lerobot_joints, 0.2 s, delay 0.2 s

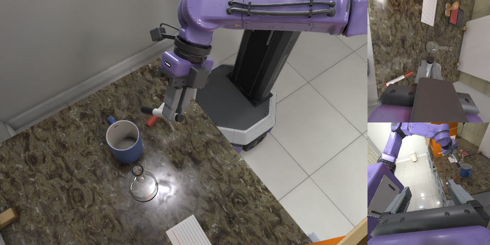R joints 134 78 79 128 138 64 -55, 353 -100 346, 5 91 -42, 100 -6 -2, 94. L joints 140 46 48 108 59 87 -62, 576 279 192, 50 29 -81, 86 -10 50, 15. Torso joints 751. Camera 745 528 754, -27 -35 -90, -82 58 3
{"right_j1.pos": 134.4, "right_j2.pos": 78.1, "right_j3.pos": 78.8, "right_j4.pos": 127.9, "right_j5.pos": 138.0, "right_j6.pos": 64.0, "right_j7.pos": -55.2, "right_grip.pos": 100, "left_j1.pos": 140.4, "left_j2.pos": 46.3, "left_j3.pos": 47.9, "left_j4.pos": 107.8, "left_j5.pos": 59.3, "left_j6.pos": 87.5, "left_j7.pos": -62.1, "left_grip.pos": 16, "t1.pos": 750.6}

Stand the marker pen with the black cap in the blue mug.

{"right_j1.pos": 134.4, "right_j2.pos": 78.1, "right_j3.pos": 78.8, "right_j4.pos": 127.9, "right_j5.pos": 138.0, "right_j6.pos": 64.0, "right_j7.pos": -55.2, "right_grip.pos": 100, "left_j1.pos": 141.5, "left_j2.pos": 38.2, "left_j3.pos": 47.4, "left_j4.pos": 105.1, "left_j5.pos": 57.2, "left_j6.pos": 84.6, "left_j7.pos": -75.9, "left_grip.pos": 0, "t1.pos": 750.6}
